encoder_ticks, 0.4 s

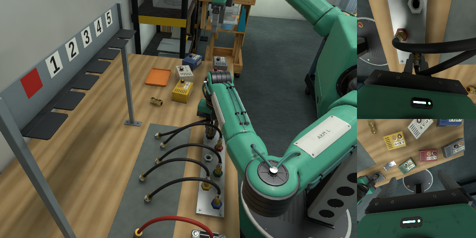R joints 117 25 -94 89 -65 98 -114, 572 -74 1116, 0 0 -100, 0 -100 0, 110. L joints 73 58 -77 122 82 -94 154, 478 259 844, 0 0 -100, 100 2 0, 17. Torso joints 535. Camera 379 922 1450, 25 -72 -64, -93 -35 4
3385,2331,983,3066,1307,3165,746,110,2882,2707,1173,3441,2979,980,3804,17,535

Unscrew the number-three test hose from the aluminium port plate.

3384,2331,982,3067,1306,3163,746,110,2890,2707,1158,3439,2979,988,3606,30,536
